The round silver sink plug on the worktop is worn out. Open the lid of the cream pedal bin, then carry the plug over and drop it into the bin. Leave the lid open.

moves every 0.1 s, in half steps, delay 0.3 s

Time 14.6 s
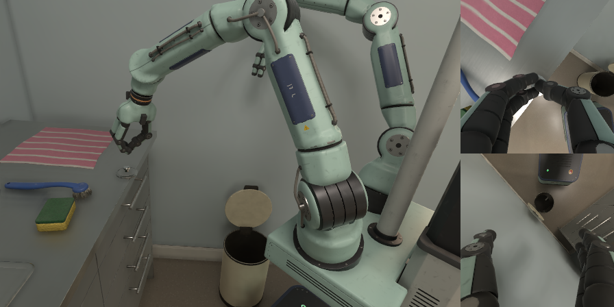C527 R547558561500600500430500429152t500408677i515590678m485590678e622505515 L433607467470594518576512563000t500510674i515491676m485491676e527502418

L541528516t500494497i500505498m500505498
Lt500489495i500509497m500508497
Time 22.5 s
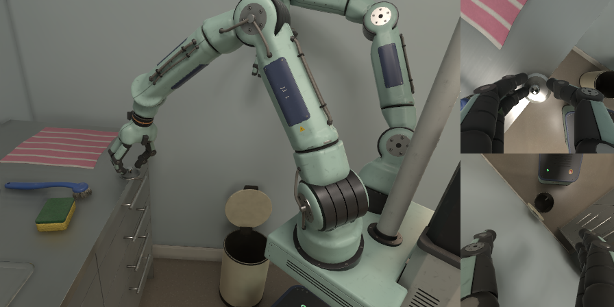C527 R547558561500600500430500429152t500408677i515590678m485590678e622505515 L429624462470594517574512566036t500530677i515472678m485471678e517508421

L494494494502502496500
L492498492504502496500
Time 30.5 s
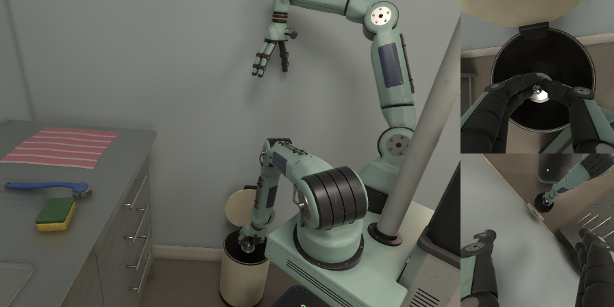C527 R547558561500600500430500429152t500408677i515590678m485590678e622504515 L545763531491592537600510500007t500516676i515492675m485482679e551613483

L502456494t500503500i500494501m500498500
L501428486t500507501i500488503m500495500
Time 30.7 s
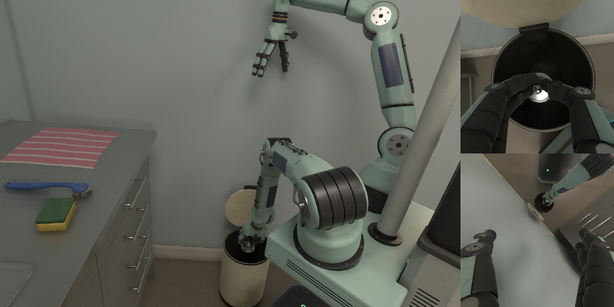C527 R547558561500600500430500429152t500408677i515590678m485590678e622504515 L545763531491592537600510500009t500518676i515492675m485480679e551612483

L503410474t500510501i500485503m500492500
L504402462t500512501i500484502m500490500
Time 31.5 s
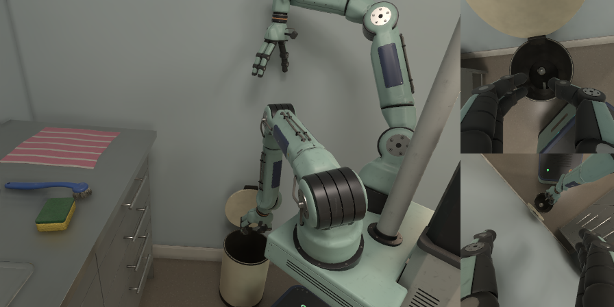C527 R548558561500600500430500429152t500408677i515590678m485590678e622504515 L547730518491592538600510500043t500534677i515469678m485467678e547575484

Le498486496
L500498496
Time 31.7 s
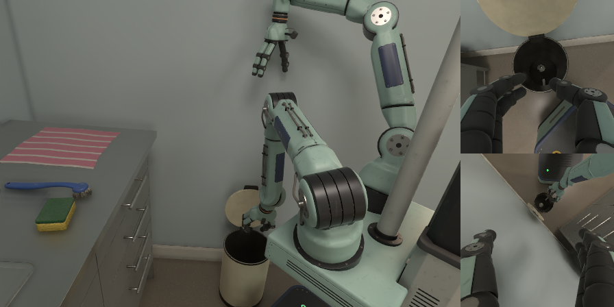C527 R547558561500600500430500429152t500408677i515590678m485590678e622505515 L549722512491592538600510500045t500534676i515468678m485467678e547569483

hold
hold
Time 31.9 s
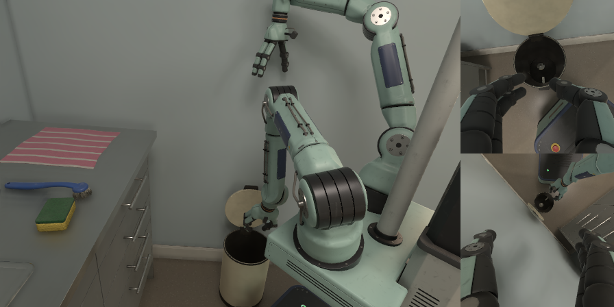C527 R547558561500600500430500429152t500408677i515590678m485590678e622505515 L549719509491592537600510500045t500534676i515468678m485467678e546567482

hold
hold
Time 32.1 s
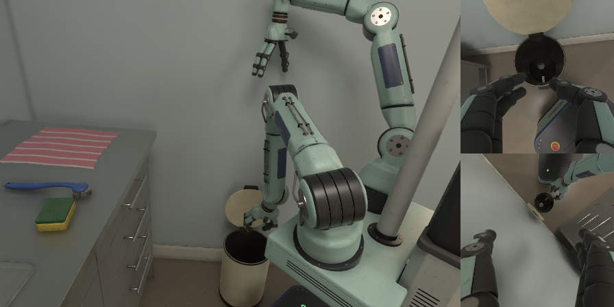C527 R547558561500600500430500429152t500408677i515590678m485590678e622505515 L549719509491592537600510500045t500534676i515468678m485467678e546567482

hold
hold
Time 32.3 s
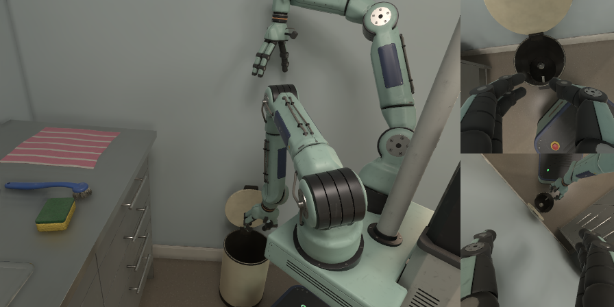C527 R548558561500600500430500429152t500408677i515590678m485590678e622505515 L549719509491592537600510500045t500534676i515468678m485467678e546567482

hold
hold
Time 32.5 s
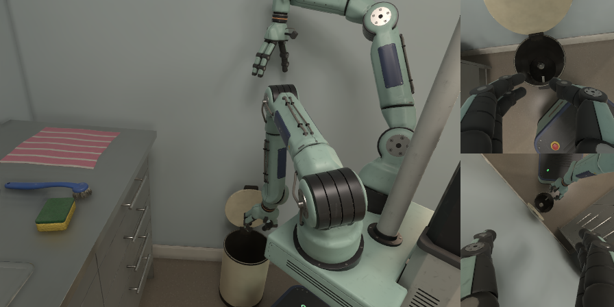C527 R547558561500600500430500429152t500408677i515590678m485590678e622505515 L549719509491592537600510500045t500534676i515468678m485467678e546567482

hold
hold
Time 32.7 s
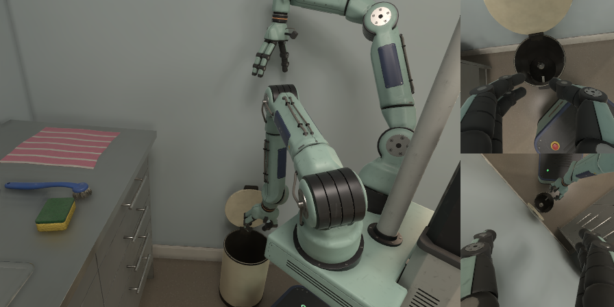C527 R547558561500600500430500429152t500408677i515590678m485590678e622505515 L549719509491592537600510500045t500534676i515468678m485467678e546567482

hold
hold
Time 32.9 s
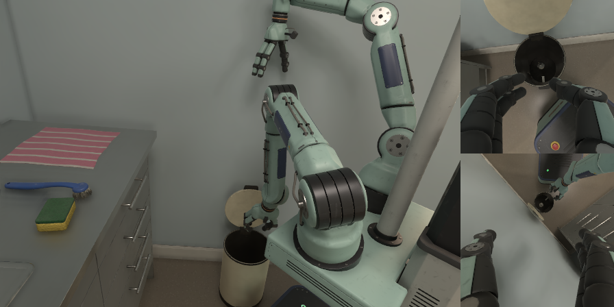C527 R547558561500600500430500429152t500408677i515590678m485590678e622505515 L549719509491592537600510500045t500534676i515468678m485467678e546567482

done
